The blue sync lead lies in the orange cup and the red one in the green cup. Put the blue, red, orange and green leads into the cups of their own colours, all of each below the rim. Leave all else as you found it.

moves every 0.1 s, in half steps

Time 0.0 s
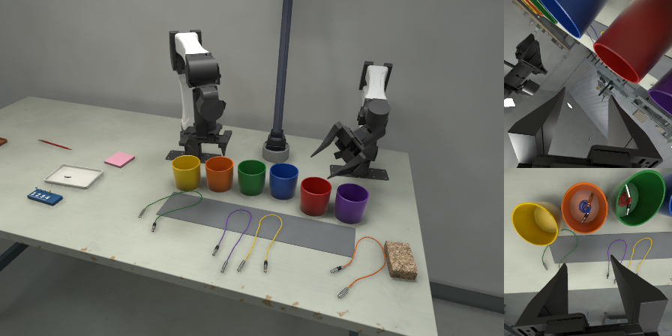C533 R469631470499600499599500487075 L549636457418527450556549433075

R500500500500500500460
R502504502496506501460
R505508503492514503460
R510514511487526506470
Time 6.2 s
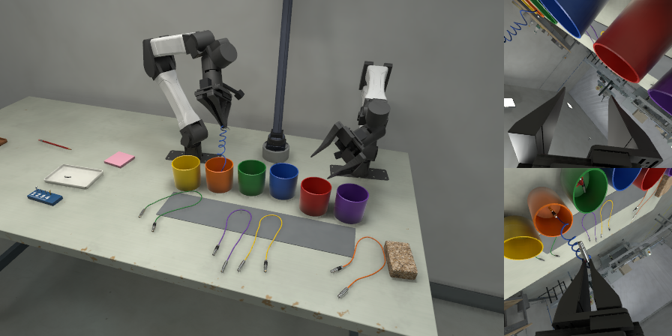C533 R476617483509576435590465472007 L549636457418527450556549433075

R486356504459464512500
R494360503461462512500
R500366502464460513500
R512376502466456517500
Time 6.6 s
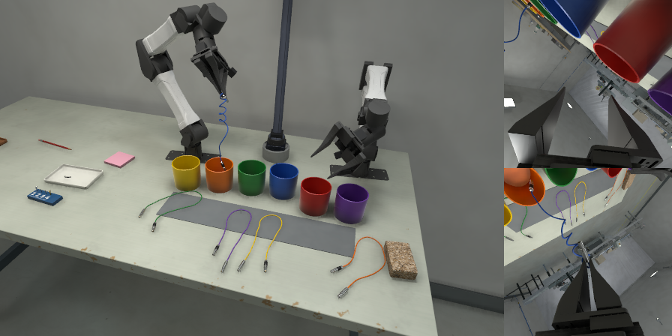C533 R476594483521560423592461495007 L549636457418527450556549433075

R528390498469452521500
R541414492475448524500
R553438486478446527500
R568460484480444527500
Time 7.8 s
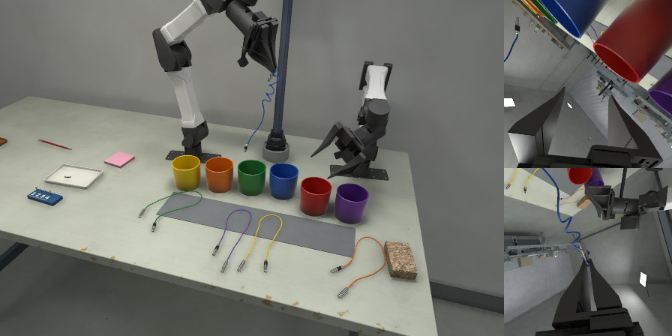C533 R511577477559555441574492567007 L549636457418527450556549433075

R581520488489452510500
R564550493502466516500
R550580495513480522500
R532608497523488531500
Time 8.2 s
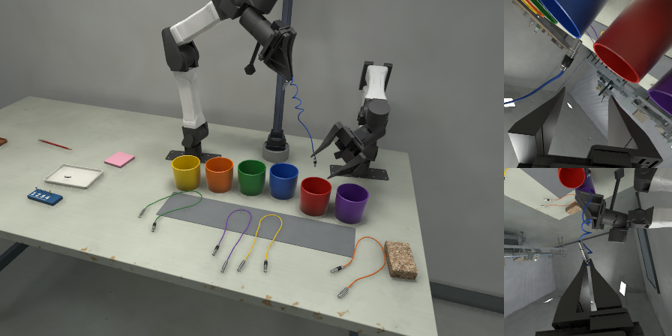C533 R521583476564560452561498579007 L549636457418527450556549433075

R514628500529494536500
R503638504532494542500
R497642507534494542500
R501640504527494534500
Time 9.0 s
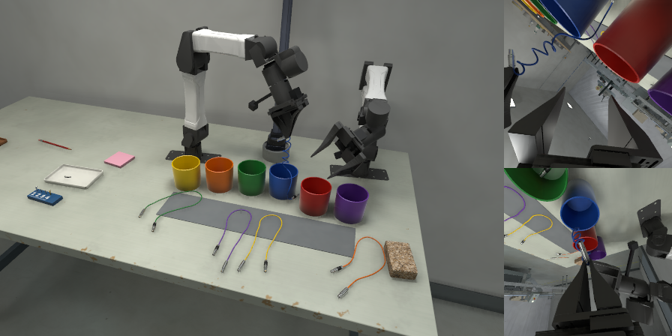C533 R522625477539588473559499581007 L549636457418527450556549433075

R520546487
R524516484492498487500
hold
hold
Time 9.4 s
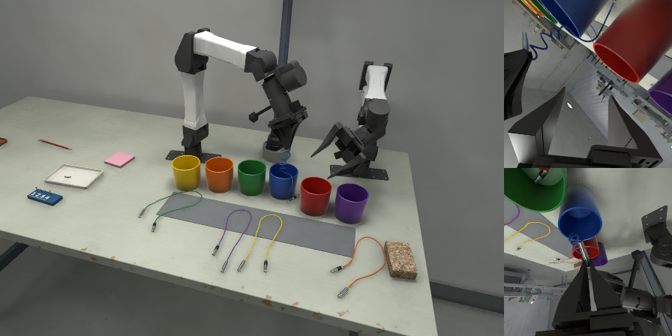C533 R523631476541587472559498581007 L549636457418527450556549433075

hold
hold
hold
R501480492500498498500
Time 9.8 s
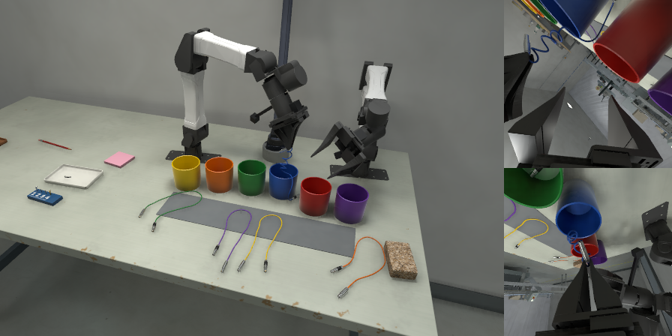C533 R524631475542586472558498581007 L549636457418527450556549433075

R500462486502496498500
R506432473499496494500
R509414466499494490500
R510400468494494487500
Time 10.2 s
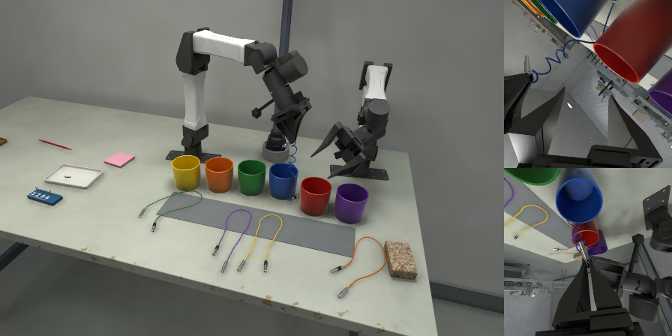C533 R526622471546583470559497581007 L549636457418527450556549433075

R506392475489494481500
R506386483484496476500
R506380489480498471500
R503378495477500467500
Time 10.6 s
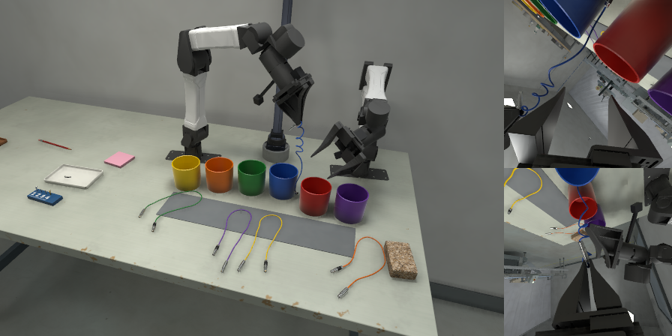C533 R528605466556574464558496581007 L549636457418527450556549433075

R500378500475502465500
R498382502474502463500
R500386500473502464500
R502398498475504467500
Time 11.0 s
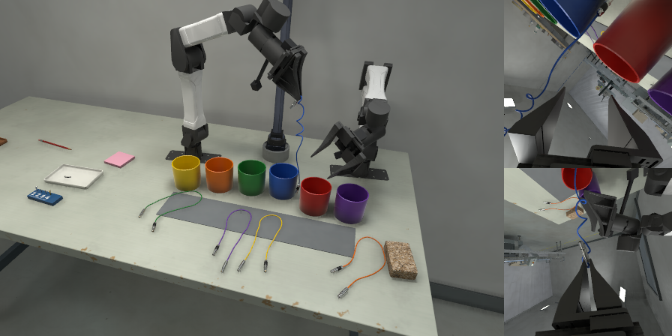C533 R527588467567559456558495582007 L549636457418527450556549433075

R503412495478504473500
R503438493
hold
R501478494495502493500
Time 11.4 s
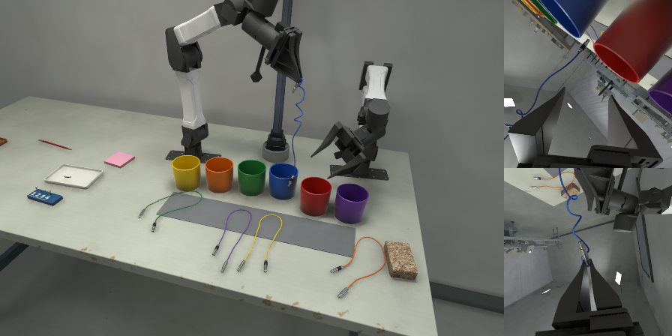C533 R527578467573548451558496582007 L549636457418527450556549433075

R501488496
hold
hold
hold
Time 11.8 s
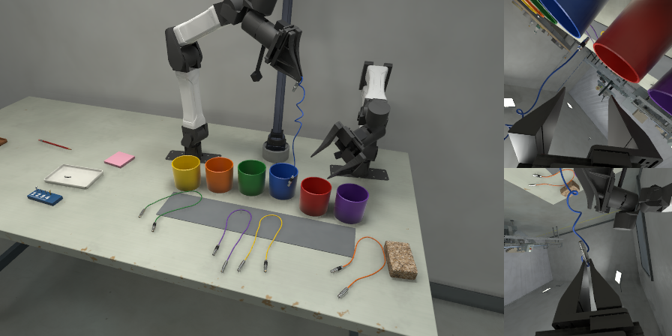C533 R527578467573548451558496582007 L549636457418527450556549433075

hold
hold
hold
hold
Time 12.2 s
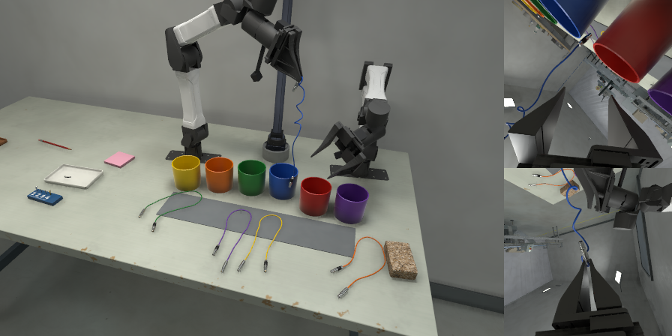C533 R527578467573548451558496582007 L549636457418527450556549433075

hold
hold
hold
hold
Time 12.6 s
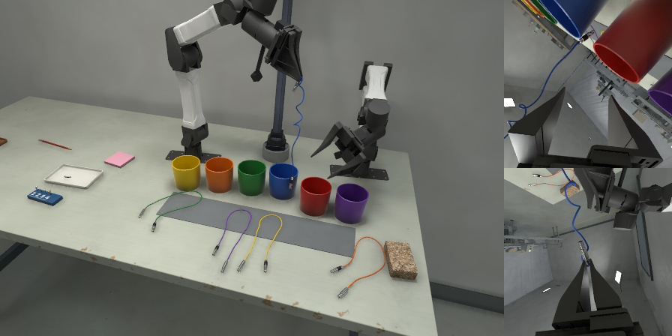C533 R527578467573548451558496582007 L549636457418527450556549433075

hold
hold
hold
hold
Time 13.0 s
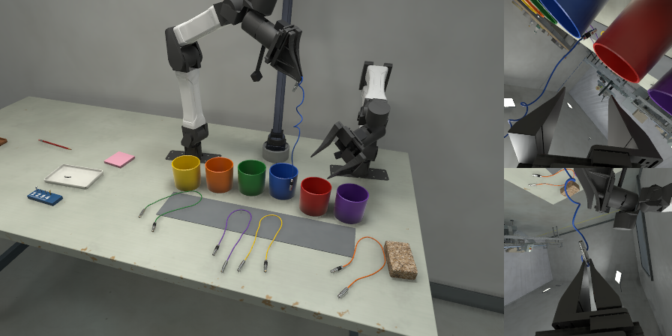C533 R527578467573548451558496582007 L549636457418527450556549433075

hold
hold
hold
hold
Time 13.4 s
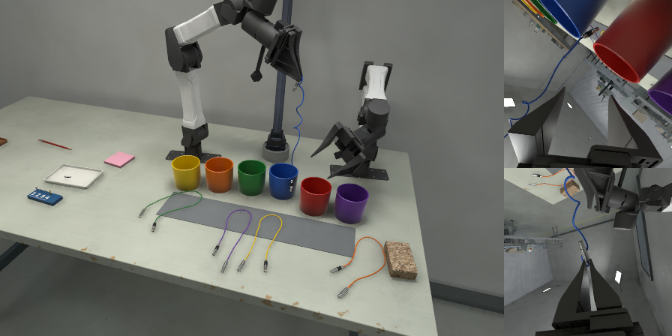C533 R527578467573548451558496582007 L549636457418527450556549433075

hold
hold
hold
R504478497495500491500
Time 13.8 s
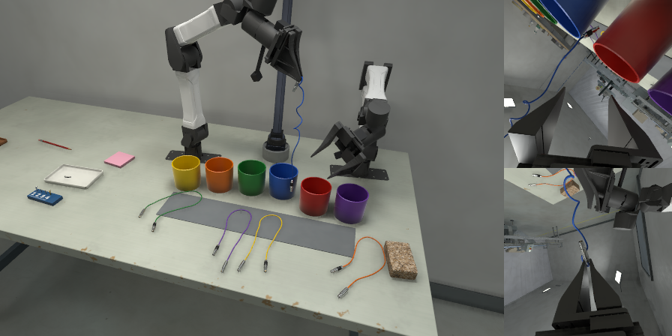C533 R527578467573548451558496582007 L549636457418527450556549433075

R503458495492500485500
R503420495482502474500
R501386494475506465500
R500370500470506462500
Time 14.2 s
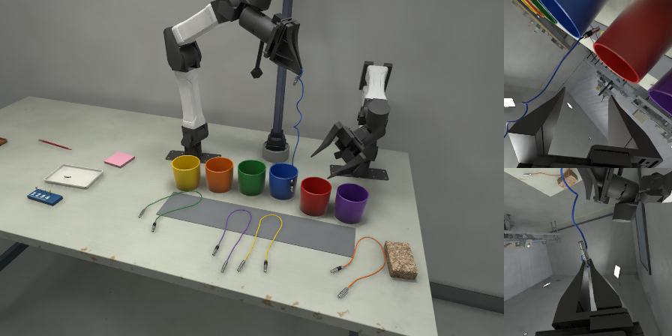C533 R527571467576540449558495582007 L549636457418527450556549433075

R496376503471508464500
R493414509480506477500
R490454514490506487500
R486482516499504496500
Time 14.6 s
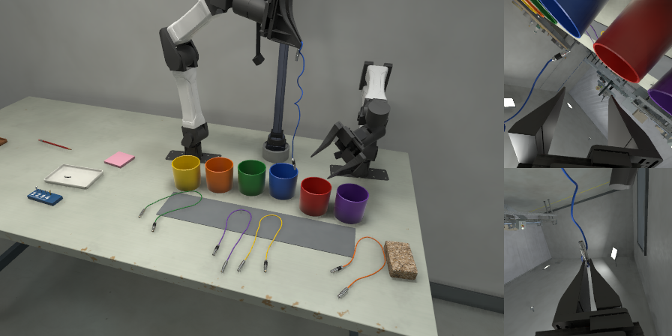C533 R526557468579524444558497581007 L549636457418527450556549433075

R482494519
R481500523506502501500
R480504527
R481504525507500503500
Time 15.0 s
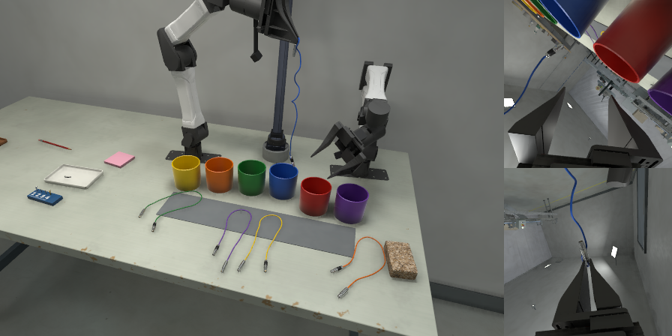C533 R524556471579523444558496581007 L549636457418527450556549433075

R483510523505500505500
R486534518510500513500
R490562518515498522500
R490600516523498533500
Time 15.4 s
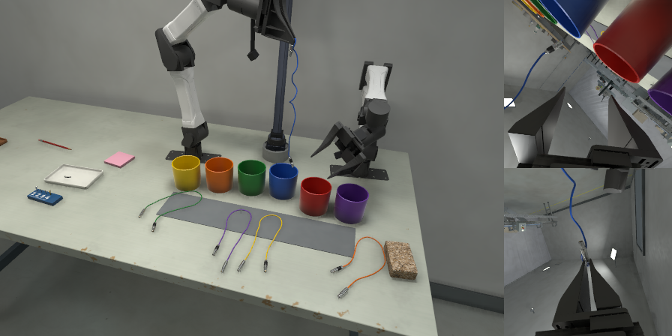C533 R522558474579527445558497582007 L549636457418527450556549433075

R490628512530496542500
R490648512535496545500
R490652512537496547500
R490650514539496547500
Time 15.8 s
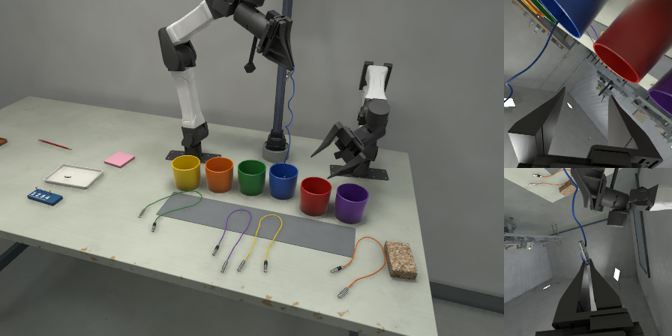C533 R522577474572550451557498582007 L549636457418527450556549433075

R490646512537496545500
R489646510537498545500
R487646510537498545500
R489644510535498545500
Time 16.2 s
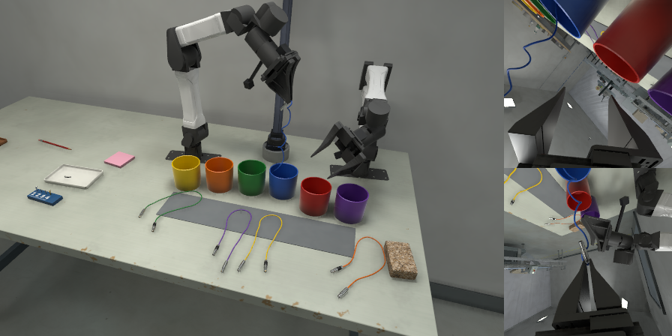C533 R521598474557572461557498582007 L549636457418527450556549433075

R491640507532498542500
R498634502
R504624497512498514500
R509606493502498502500
